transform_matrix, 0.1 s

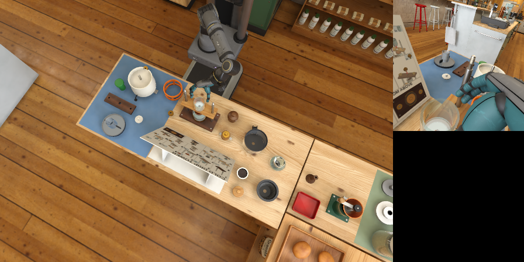R 523 172 212, 52 8 -85, 17 -99 1, 65, tips 13 0 105, 18 78 105, 3 78 106. Base. Camera 953 410 1346, -23 -15 -96, -45 89 -3
matrix: 0.837 0.166 0.521 0.523 0.144 -0.986 0.083 0.172 0.528 0.006 -0.849 0.212; gripper: 0.065; thumb: 0.013 0.000 0.105; index: 0.018 0.078 0.105; middle: 0.003 0.078 0.106
base: 0.000 0.000 0.000

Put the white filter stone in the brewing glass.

matrix: 0.829 0.122 0.545 0.496 0.109 -0.992 0.056 0.139 0.548 0.013 -0.836 0.222; gripper: 0.067; thumb: 0.013 -0.001 0.105; index: 0.018 0.079 0.105
